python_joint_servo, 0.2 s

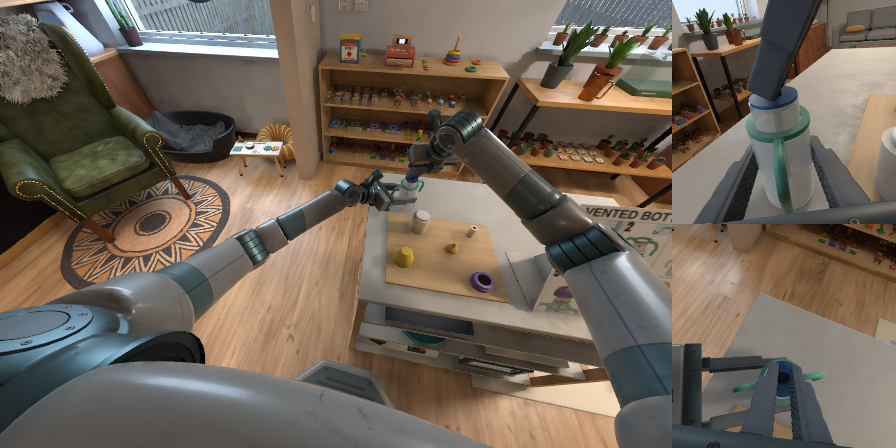R joints 66 22 -59 90 -132 85 35, 776 -78 144, 48 17 -86, 34 -94 0, 14. L joints 43 15 -50 79 -120 30 -20, 779 -81 53, 56 -75 -34, -80 -60 0, 59. Torso joints 683. Base. Camera 130 19 622, 61 16 -78, 25 -97 0
right.servo_j([1.153, 0.393, -1.031, 1.572, -2.302, 1.475, 0.616])
right.gripper.move(0.014)
left.servo_j([0.744, 0.267, -0.879, 1.376, -2.098, 0.518, -0.356])
left.gripper.move(0.059)
torso.move(0.683)
base.move(0.000, 0.000, 0.000)

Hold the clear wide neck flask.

right.servo_j([1.153, 0.393, -1.031, 1.571, -2.301, 1.475, 0.614])
right.gripper.move(0.050)
left.servo_j([0.745, 0.267, -0.879, 1.376, -2.098, 0.519, -0.356])
left.gripper.move(0.049)
